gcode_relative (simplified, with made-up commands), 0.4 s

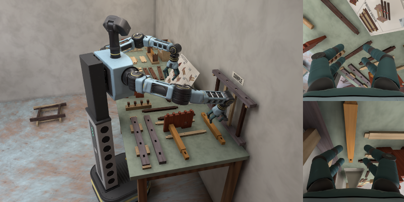R 518 -453 108, 9 36 -93, -96 26 1, 48, tips 18 -32 131, 19 32 131, -19 32 131, -19 -32 131. L 477 -5 232, -7 11 -99, 51 -85 -13, 42, tips 19 29 131, 19 -29 131, -19 -29 131, -19 29 131. Base. Camera -460 -1298 1010, 43 73 -53, 86 -51 0

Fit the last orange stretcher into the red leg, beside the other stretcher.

T1 G91 G1 X0.5 Y-2.7 Z-22.7 A-0.1 B0.2 C-0.5 S47.8
T2 G91 G1 X0.0 Y0.0 Z0.0 A0.0 B0.0 C0.0 S42.0
